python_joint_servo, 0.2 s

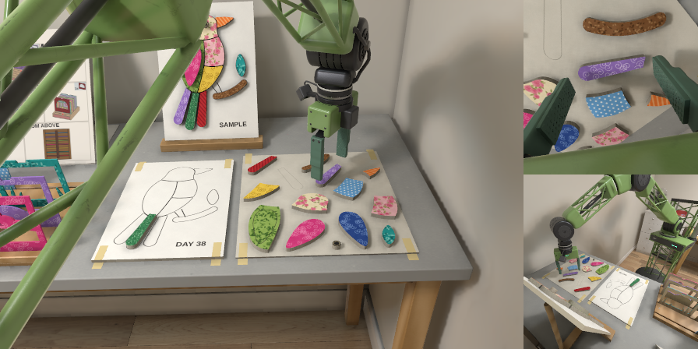R joints 4 60 65 0 55 -78, 1082 -76 36, 0 1 -100, 96 -28 -1, 92. Torso joints 628. Camera 358 -220 503, 77 31 -56, 35 -94 -4
arm.servo_j([0.076, 1.056, 1.129, 0.007, 0.962, -1.368])
arm.gripper.move(0.092)
torso.move(0.628)

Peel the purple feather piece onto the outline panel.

arm.servo_j([0.075, 1.056, 1.132, 0.006, 0.957, -1.375])
